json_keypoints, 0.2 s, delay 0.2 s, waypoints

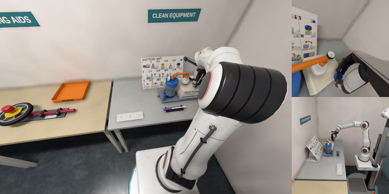R 560 -335 191, -1 2 -100, 51 -86 -2, 24, tips 22 46 176, 34 90 178, 9 91 177, -15 61 79, -31 59 72. Base. Camera 19 144 691, 67 -9 -74, -14 -99 0
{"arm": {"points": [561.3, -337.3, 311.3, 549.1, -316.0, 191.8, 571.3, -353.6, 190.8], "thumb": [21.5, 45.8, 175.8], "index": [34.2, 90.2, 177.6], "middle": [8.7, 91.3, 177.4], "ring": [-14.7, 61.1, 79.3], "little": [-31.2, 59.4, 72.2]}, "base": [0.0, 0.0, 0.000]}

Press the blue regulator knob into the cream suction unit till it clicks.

{"arm": {"points": [594.5, -371.4, 299.0, 587.2, -359.0, 178.9, 602.1, -384.8, 179.1], "thumb": [23.8, 73.7, 165.8], "index": [31.5, 76.1, 172.6], "middle": [8.1, 77.5, 171.3], "ring": [-15.0, 61.6, 78.9], "little": [-30.4, 58.8, 72.2]}, "base": [-0.5, -0.3, 0.000]}
